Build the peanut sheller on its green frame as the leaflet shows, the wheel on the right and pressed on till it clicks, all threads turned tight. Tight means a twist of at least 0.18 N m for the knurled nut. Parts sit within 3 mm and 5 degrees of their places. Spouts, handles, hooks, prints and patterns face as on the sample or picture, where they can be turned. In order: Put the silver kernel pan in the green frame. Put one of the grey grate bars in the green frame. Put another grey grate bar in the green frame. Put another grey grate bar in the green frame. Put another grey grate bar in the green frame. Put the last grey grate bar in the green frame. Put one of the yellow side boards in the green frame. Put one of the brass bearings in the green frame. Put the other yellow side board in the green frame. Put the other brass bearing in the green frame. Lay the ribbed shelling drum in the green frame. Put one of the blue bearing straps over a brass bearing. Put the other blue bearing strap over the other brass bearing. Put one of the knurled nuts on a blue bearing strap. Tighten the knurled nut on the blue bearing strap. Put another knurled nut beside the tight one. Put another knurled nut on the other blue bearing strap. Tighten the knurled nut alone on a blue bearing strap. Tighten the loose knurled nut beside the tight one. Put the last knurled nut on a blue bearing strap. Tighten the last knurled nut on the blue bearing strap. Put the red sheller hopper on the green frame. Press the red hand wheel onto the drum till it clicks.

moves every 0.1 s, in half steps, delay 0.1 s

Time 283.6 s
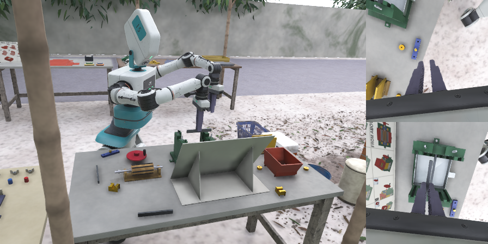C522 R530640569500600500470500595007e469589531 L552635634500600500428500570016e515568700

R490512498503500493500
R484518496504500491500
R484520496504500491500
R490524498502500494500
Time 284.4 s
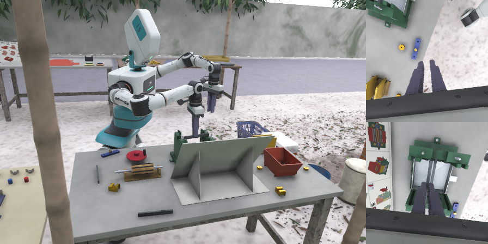C522 R526648568507600502470500595007e461594525 L552635634500600500428500570016e515568700

R498514499497500507500
R498512499
hold
hold
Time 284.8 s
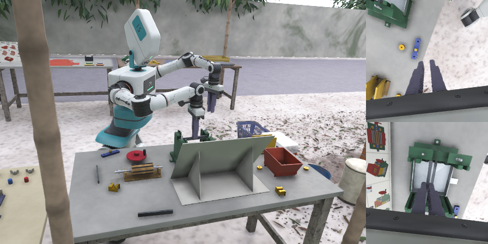C522 R526650568504600501470500595007e462595525 L552635634500600500428500570016e515568700

hold
R500514500498500506500
R502528501497500507500
R502538501
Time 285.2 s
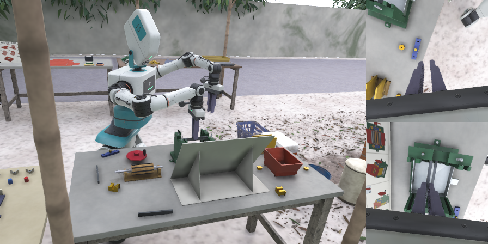C522 R526652568501600500470500595007e463595526 L552635634500600500428500570016e515568700

R500540500
R499536502
R500530500
R500522500
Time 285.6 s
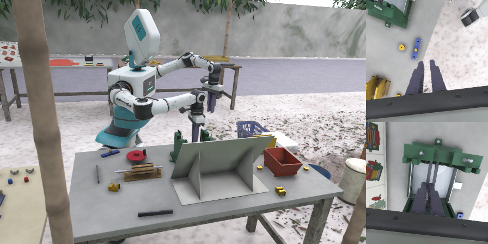C522 R526661568501600500470500595007e464599526 L552635634500600500428500570016e515568700

R500516500
hold
hold
hold
R500508500500500500510
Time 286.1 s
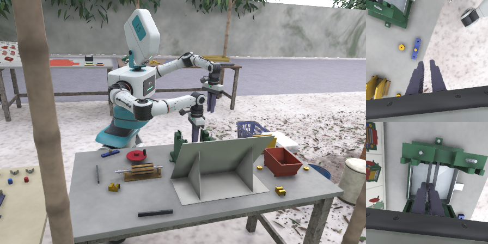C522 R526663568501600500470500595007e464600526 L552635634500600500428500570016e515568700

R500508500500500500505
hold
hold
R499500504
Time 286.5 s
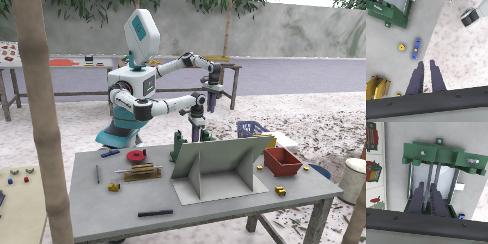C522 R526663568501600500470500595012e464600526 L552635634500600500428500570016e515568700

R500486500
R500466500
R500450500
R491442490500510500500
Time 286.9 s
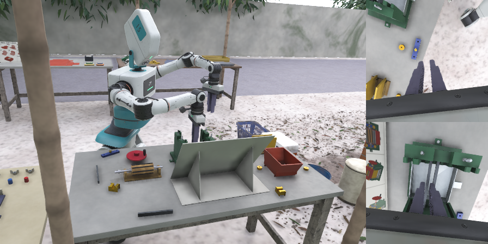C522 R526658568501600500470500595012e464599526 L552635634500600500428500570016e515568700

R479434472501528498500e472468484
R464432455501544496514
R456440444503554497500
R452456436503560499500
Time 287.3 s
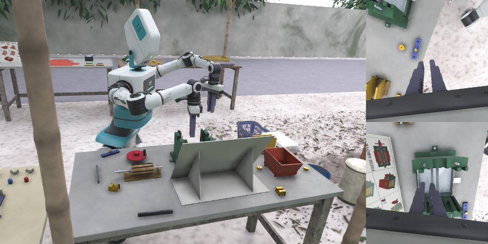C522 R521644561503600501495500600012e458593523 L552635634500600500428500570016e515567700

R454476432503562499500
R455492430503562497500
R457502431503564497500
R459506430505564498500
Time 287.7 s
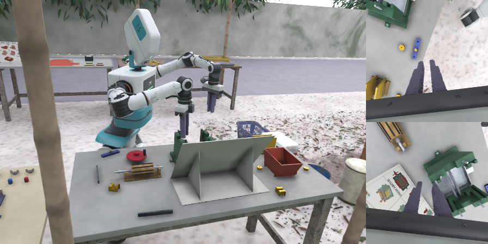C522 R511639545506600501542496591026e443593516 L552635634500600500428500570016e515568700

R462508429504562500500
R462508427504562500500
R464508428505564498500
R467508426505564498500
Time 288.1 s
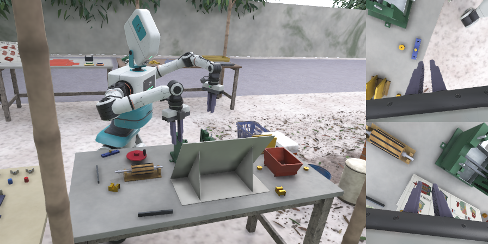C522 R502641529508600502580492560026e428596513 L552635634500600500428500570016e515568700

R468508425505562498500
R470508425507562499500
R472510424508562497500
R475514423508562497500
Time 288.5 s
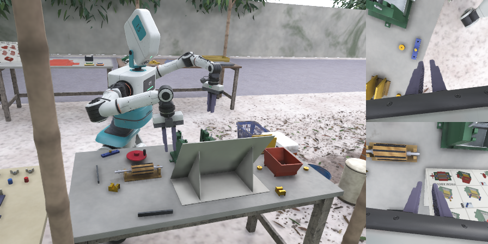C522 R495642512511599503598488514026e417598512 L552635634500600500428500570016e515568700

R477518424507562499500
R479524423507562499500
R480530421509562499500
R483532420510562497500
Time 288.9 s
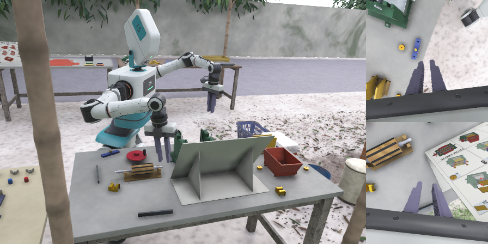C522 R490647495514599504593488466026e411600512 L552635634500600500428500570016e515568700

R484534421510562497500
R485532419510562497500
R490532418509562499500
R492534417511562500500
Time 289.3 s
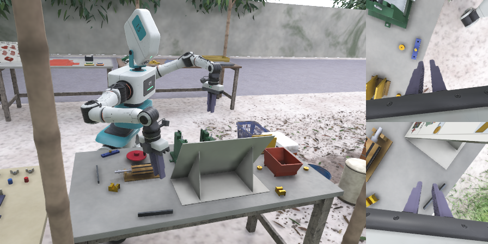C522 R487654477517598505566492425026e411600512 L552635634500600500428500570016e515567700

R492536417512562498500e540496497 Le500502500
R494538429509554499500
R498542445505538498500
R500544468503522499500
